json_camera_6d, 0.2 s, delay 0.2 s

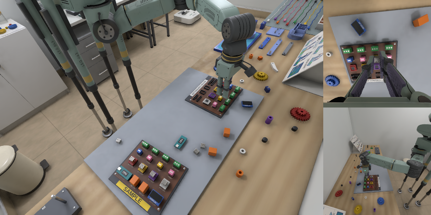R 244 -64 673, 11 66 74, -71 58 -40, 13. Base. Camera 570, -10 -65 -75
{"arm": {"position": [0.244, -0.064, 0.673], "rotation": [0.691, 0.486, -0.535, -0.714, 0.575, -0.400], "gripper": 0.013}, "base": [0.000, 0.000, 0.000]}

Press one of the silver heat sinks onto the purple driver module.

{"arm": {"position": [0.213, -0.080, 0.709], "rotation": [0.753, 0.444, -0.486, -0.650, 0.614, -0.448], "gripper": 0.006}, "base": [0.000, 0.000, 0.000]}
